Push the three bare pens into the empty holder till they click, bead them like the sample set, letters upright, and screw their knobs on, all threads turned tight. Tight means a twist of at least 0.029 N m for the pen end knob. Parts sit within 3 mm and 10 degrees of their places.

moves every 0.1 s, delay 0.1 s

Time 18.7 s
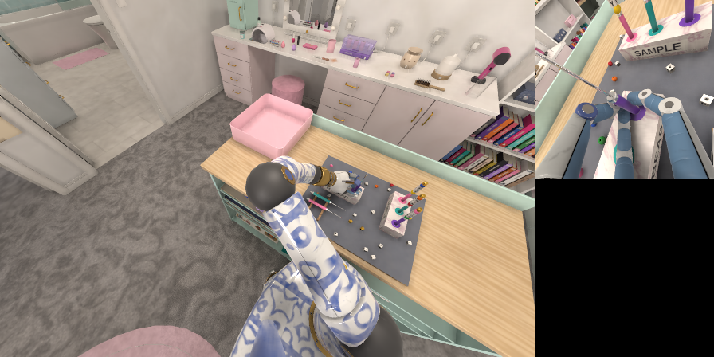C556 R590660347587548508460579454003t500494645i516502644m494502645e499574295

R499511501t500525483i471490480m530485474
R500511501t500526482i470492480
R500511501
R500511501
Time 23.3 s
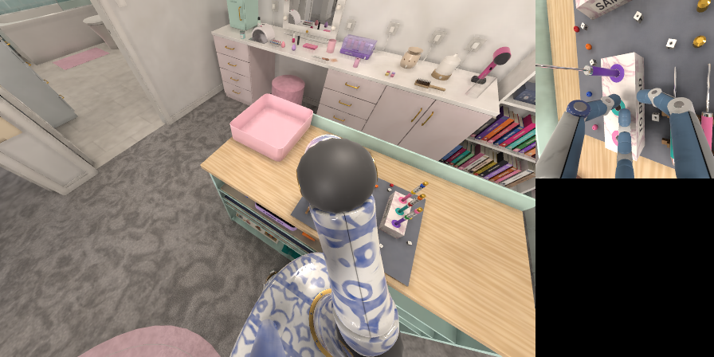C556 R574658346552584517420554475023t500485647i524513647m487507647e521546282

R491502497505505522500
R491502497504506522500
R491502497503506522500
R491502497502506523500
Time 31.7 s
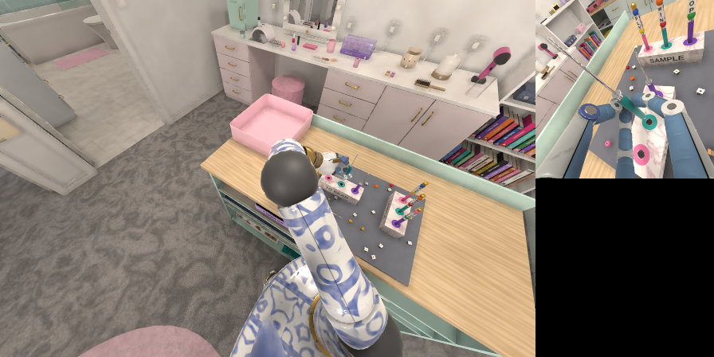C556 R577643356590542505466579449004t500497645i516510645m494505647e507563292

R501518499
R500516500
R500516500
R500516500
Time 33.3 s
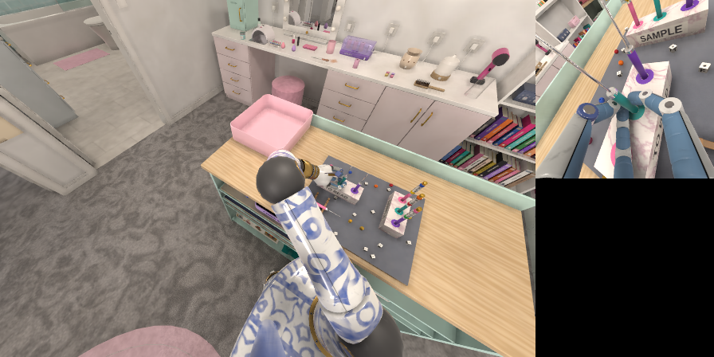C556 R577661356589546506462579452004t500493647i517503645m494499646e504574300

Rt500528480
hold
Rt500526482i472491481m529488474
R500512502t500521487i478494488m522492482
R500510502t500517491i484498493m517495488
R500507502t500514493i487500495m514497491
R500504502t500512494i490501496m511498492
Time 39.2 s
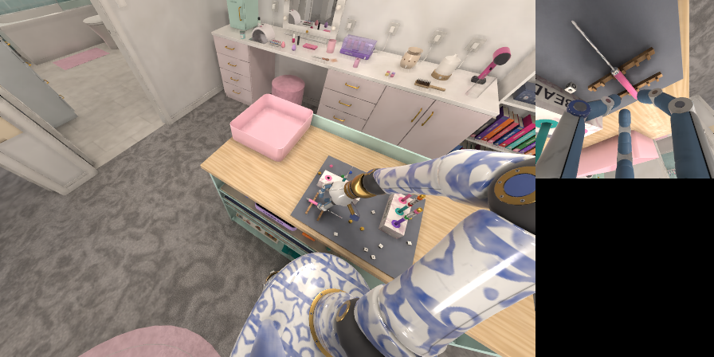C556 R554661334467591525407465506023t500485646i525514646m486508647e571539269

hold
R499504501499499500500
R499509501
R498516502500498500500
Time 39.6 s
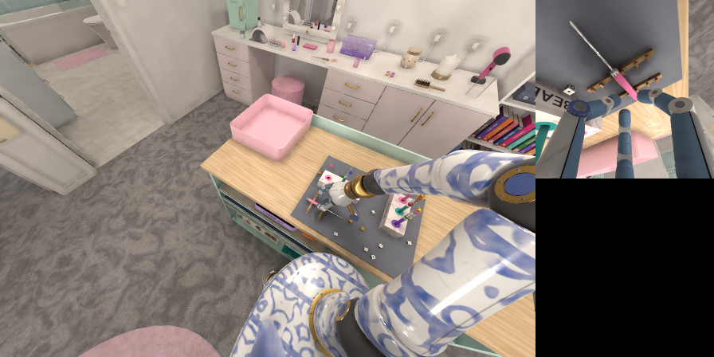C556 R554662334466591525407464506023t500485646i525514646m486508647e572539270

R498519502501497500500
R498519502
R499515501500499500500
R500510500
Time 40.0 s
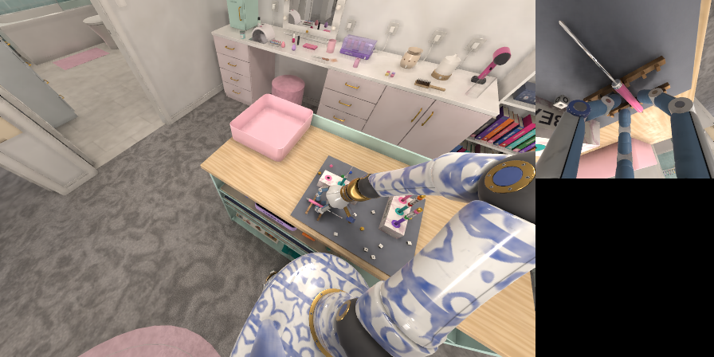C556 R553670335465591524407463503023t500485646i525514646m486508647e576544275

R500506499
hold
hold
hold
Rt500501502i496498500m504498500
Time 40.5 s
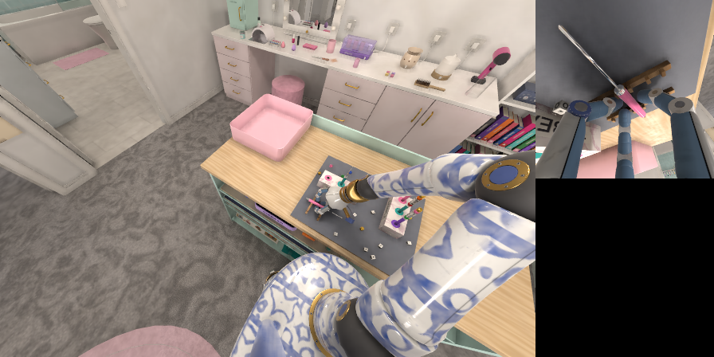C556 R553671335465591524407464502021t500488645i525514646m486508647e578545276

hold
Rm505497500
Rt500502502i496498501m505497500
Rt500502502m505497500
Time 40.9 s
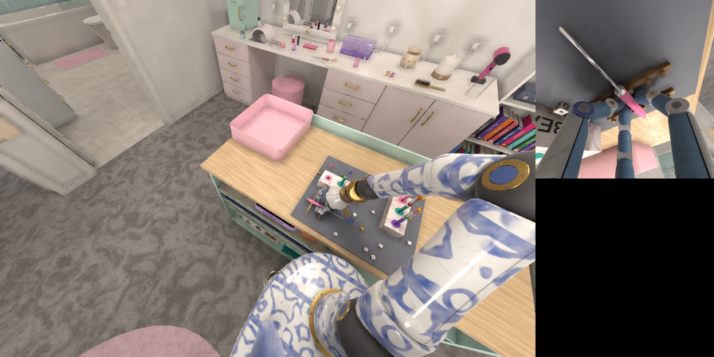C556 R553671335466591524407464502014t500491645i522512646m490506647e578545276

R498502500t500502501i498499500m505497500
Rt500500501i498499499m502499499
Rt500502499i493496497m506496496
R498499500t500506496i488494494m510493492
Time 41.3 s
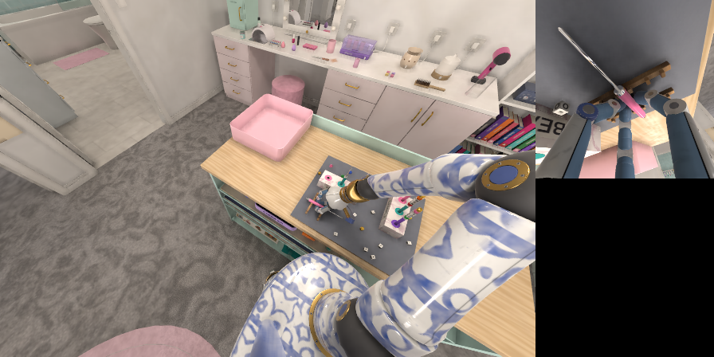C556 R553671335465591524407464503009t500494646i520511647m493505648e578545277

R498495500t500508495i486492493m513492491
R500489502500499499500t500506496i489494495m510493493
R501485502500499497500t500504498i492496497m509494495
R501482504500498493500i493497497m508495495
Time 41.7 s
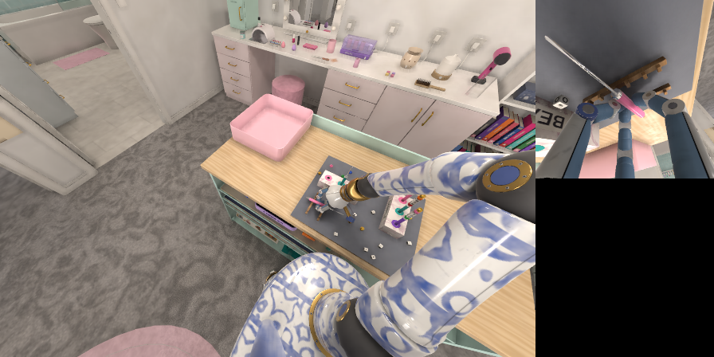C556 R553669335466591524406465502006t500494645i517509645m494504646e576544275

R501481506500497490500
R502483510500496485500
R502485512501495482500
R502486514501494480500t500505497i492496497m509495494
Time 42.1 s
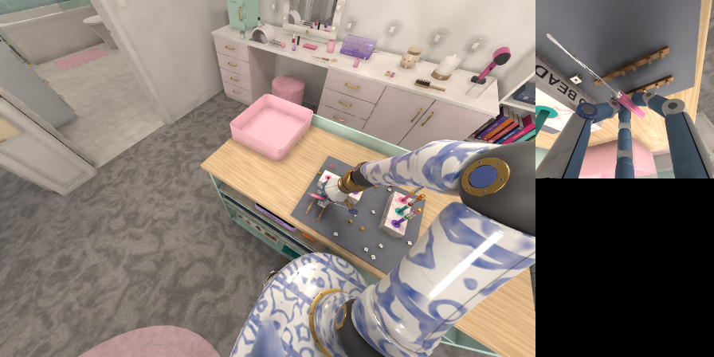C556 R554662337478595523403478498006t500494646i517509646m494504647e564539273

R503486514500494479500t500506496i491496496m510494493
R503487514499494478500t500507496i489495495m512493492
R502487514498494478500
R503487514498495478500
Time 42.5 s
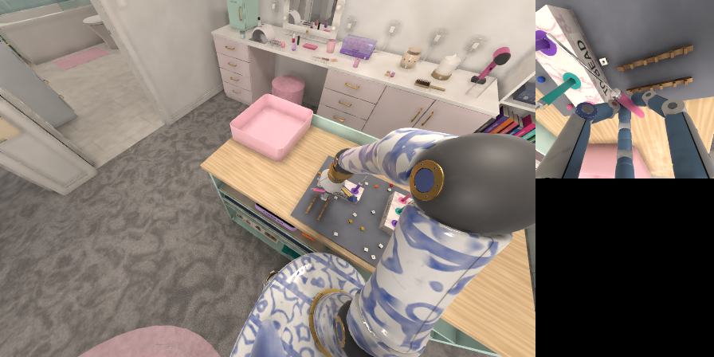C556 R556656343508597522401511488006t500494645i517509645m494504646e548537273

R503488514497495478500
R503489514496494478500
R503488514495494478500
R504488514495495479500
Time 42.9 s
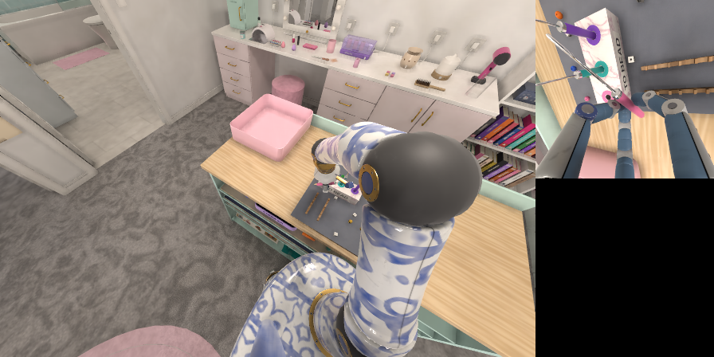C556 R558651349535592519410539479006t500494645i517509645m494504646e536539276

R504488514494496479500
R503489514493496479500e472518515
R503489514493496479500
R503489513492496479500
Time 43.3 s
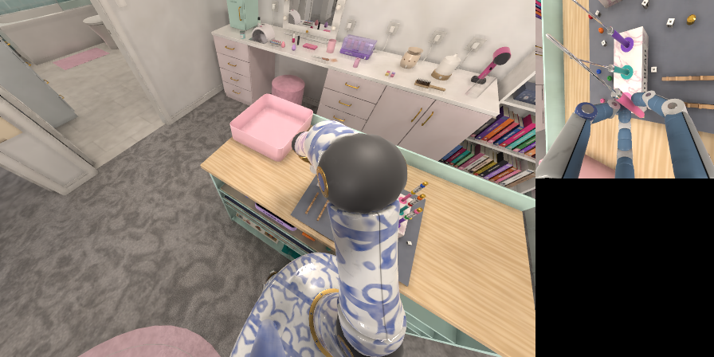C556 R560645355560579514427561468006t500494645i517509645m494504646e526544282

R504489513492497479500
R503490514491497480500
R503490514491498480500
R503491512492498482500
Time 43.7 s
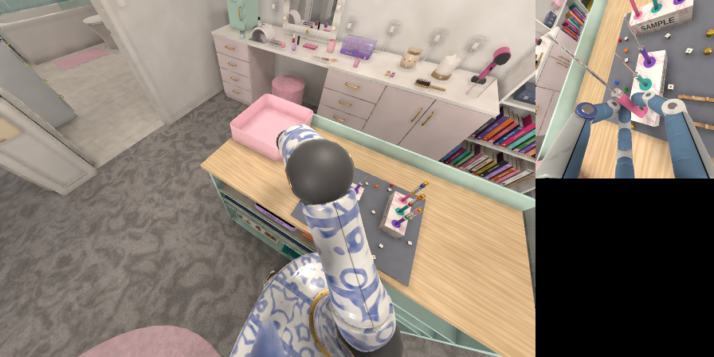C556 R562641360578562509446573458006t500494645i517509645m494504646e517553289

R503492510493498485500
R502494506495499489500t500506497i491496496m510494494
R502497504497500493500t500505498i492497497m509495495
R501498502t500504498i493497497m508495495
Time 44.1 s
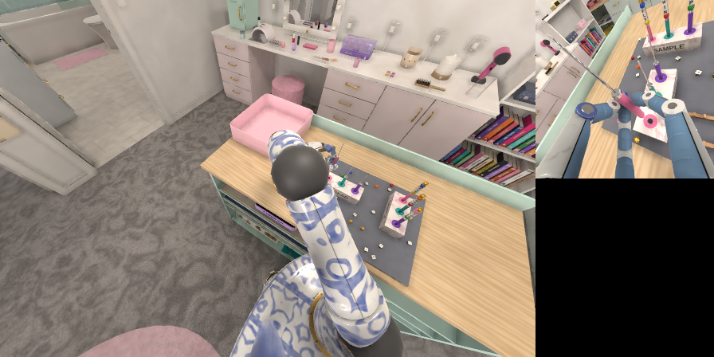C556 R563637364590544505465578449006t500494645i517509645m494504646e511562294

hold
hold
hold
R501505500t500507497i490495496m511494493
R501510499t500512493i483491491m518490487
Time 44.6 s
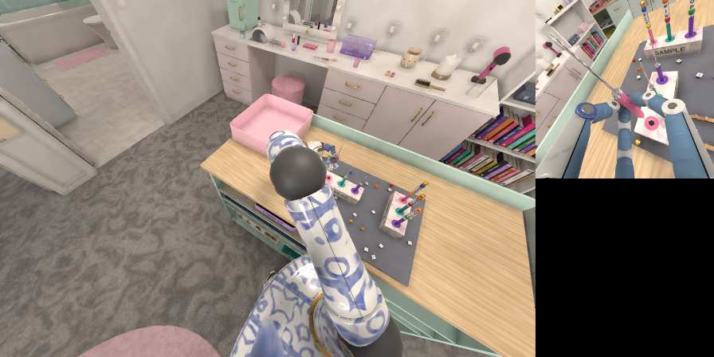C556 R564636364590542505466579449006t500494645i517509646m494503646e511563295

R502517499501500500500t500516490i478488487m523487482
R502522498502499501500t500516490
R502523498i478488487
R501520499
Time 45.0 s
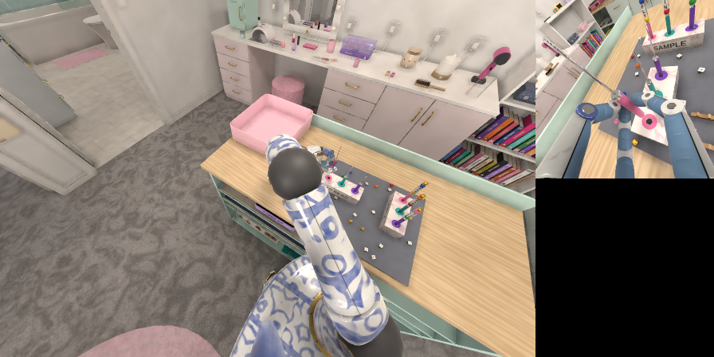C556 R564642364590542505466579449004t500495645i516508645m494504646e510566297

R501518499
R500516500
R500516500
R500516500
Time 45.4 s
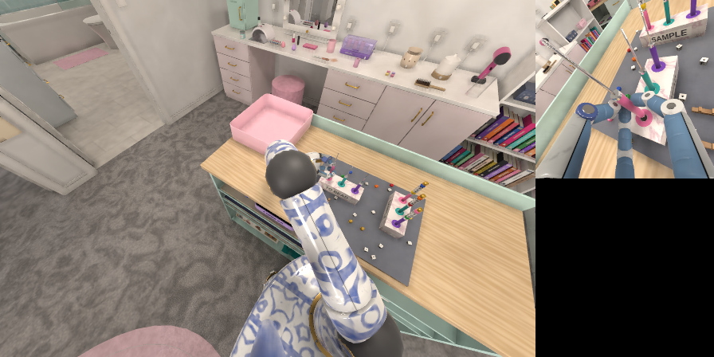C556 R565651364590543506466579450004t500495645i516508645m494504646e509570299

R500516500500500501500
R500514500
R500511500
R500509500
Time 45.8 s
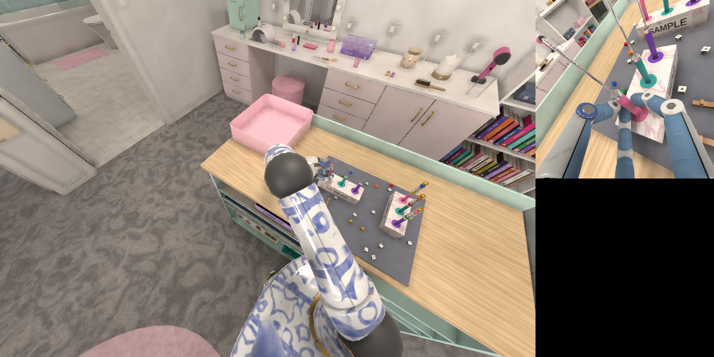C556 R565658364590544506465579450004t500495645i516508645m494504646e508574301

R500508500m523487482
R500510500t500519488i475489484m526486479
R500511500t500522485i471488481m528486476
R500513501t500525483i469487478m530485473
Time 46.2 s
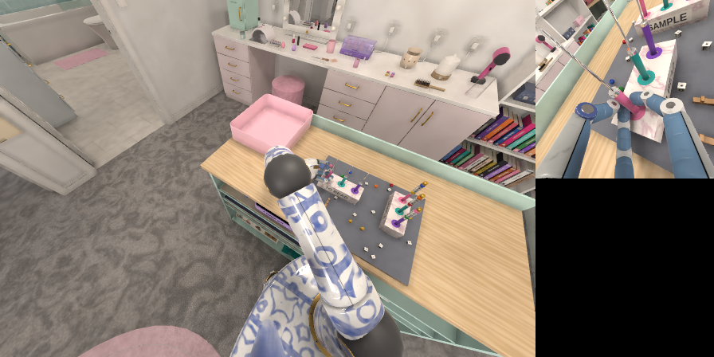C556 R565660364590544506465579450004t500493646i517506645m495501645e508576302

R501514501t500526482
R501514501
hold
hold
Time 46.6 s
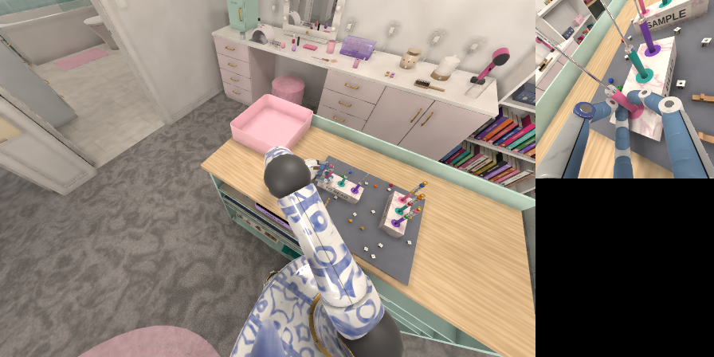C556 R565661364589544507464580451006t500490647i517502644m496497645e508576303

hold
R501511502t500524485i475494485m524492480
R501509502t500518490i481498491m518495487
R501506502t500515492i485500494m514498491
R501503502t500512494i488502496m511499494
R501501502t500511495i490502497m509500495
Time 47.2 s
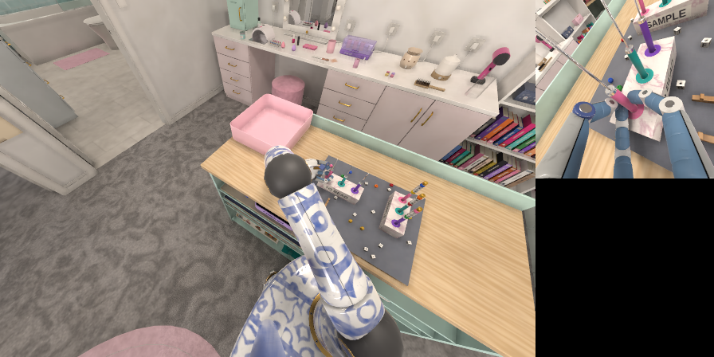C556 R564660364589545506464579451006t500490647i518503645m495498645e508575302

R501500501t500509496i492502498m507500496
R501499501t500507497i493502499m506500497e496503500
R500499501i494501498m505500497
Ri495501498
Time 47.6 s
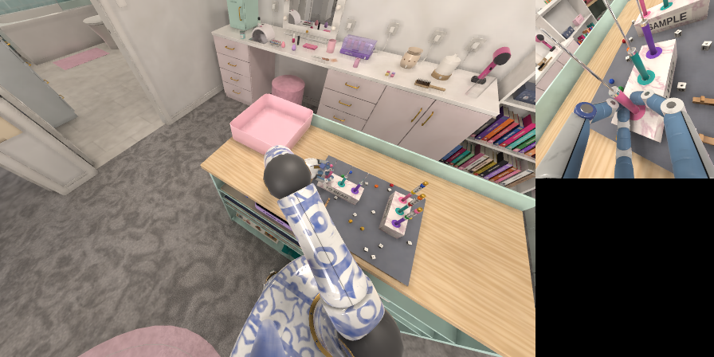C556 R565660364589544506464579450006t500491646i518507646m495501646e508575302

Rt500504498i495500498m505499497
R500501500
Ri496500499m504499498
Rt500499500i501501500m499501500
hold
Rt500499500i501501500m499501500
Rt500499500i501501500
Rt500499500m499502500
Rt500499500i501501500
Rt500499500m500502500
Rt500499500i501500500
Rt500499500i501500500
Rt500499500
Rt500499500i501501500
Rt500499500
Rt500499500i501501500m500502500
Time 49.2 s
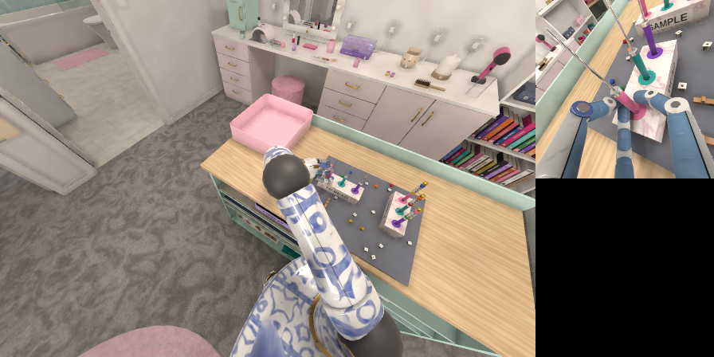C556 R565660364590544506465579450013t500487647i522510646m495502645e507575301

Rt500498500i503501500m493507501
R497500500m494506500
R494498501i502501500m494507500
R487496502m493508501
R483494502m490510504
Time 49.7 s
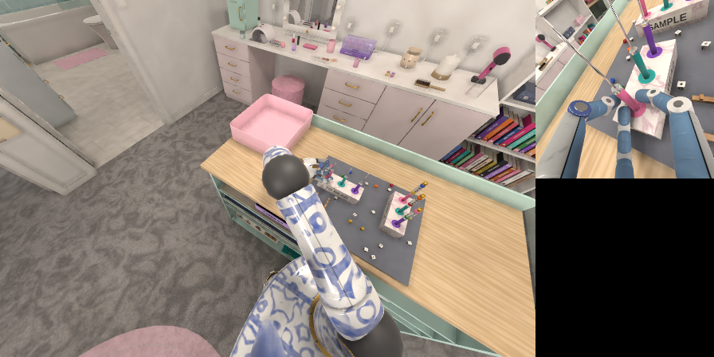C556 R563659364590544506465579450019t500485647i524511646m491505644e507575301

R480491503i500501500m494503503
R479489503i500502500m498499502
R483490503m502497501
R488493501
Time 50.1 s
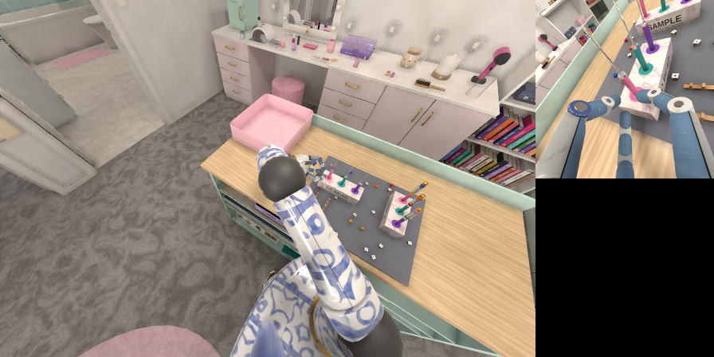C556 R554655365590544506465579450024t500485647i524513646m484510647e505575300

R494497501
R498499500
hold
hold
hold
